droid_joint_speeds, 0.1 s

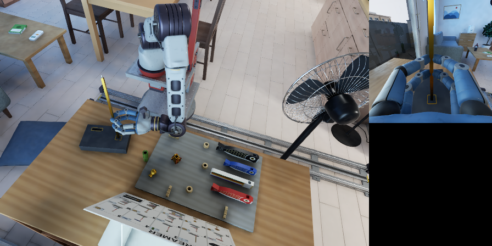R joints -34 50 114 -71 93 -106, 784 31 153, 26 -97 -5, -97 -26 1, 1, tips 18 -6 145, 18 11 146, -18 10 146, -18 -7 146. Torso joints 331. Base. Camera 1245 404 854, -62 -12 -78, -30 95 9

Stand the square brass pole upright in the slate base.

[0.00, 0.15, -0.05, 0.00, -0.03, 0.09, 1.00, 0.000, 0.000, 0.000, 0.000, 0.000, 0.000, 0.000, 0.000, 0.000, 0.000, 0.000, 0.000, 0.000, 0.000, 0.000, 0.00]
